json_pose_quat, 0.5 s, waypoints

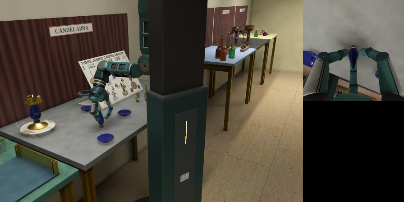R 275 171 57, 0 0 -100, 49 -87 0, 33, tips 0 -24 152, 22 13 152, -22 13 152. Base. Camera -878 635 587, 78 -52 -35, -56 -83 -2
{"arm": {"position": [0.275, 0.171, 0.057], "rotation": [0.001, 0.968, 0.253, 0.000], "gripper": 0.033, "thumb": [0.000, -0.024, 0.152], "index": [0.022, 0.013, 0.152], "middle": [-0.022, 0.013, 0.152]}, "base": [0.000, 0.000, 0.000]}

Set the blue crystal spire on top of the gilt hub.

{"arm": {"position": [0.275, 0.171, 0.045], "rotation": [0.001, 0.968, 0.252, 0.001], "gripper": 0.025, "thumb": [0.000, -0.021, 0.152], "index": [0.016, 0.010, 0.152], "middle": [-0.019, 0.011, 0.152]}}
